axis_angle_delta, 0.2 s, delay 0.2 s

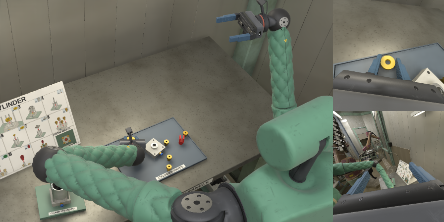R 731 -160 681, 7 99 -7, 100 -8 -6, 110. L 845 117 24, 81 -24 -54, -29 -96 0, 38. Base. Camera -383 644 1656, 60 -33 -73, -37 -92 12

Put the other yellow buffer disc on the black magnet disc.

right position: 0.0 0.0 0.0
left position: -0.5 1.0 3.4; rotation: 0.03 0.08 1.00 1.5; gripper: 2.9
base: 0.0 0.0 0.0
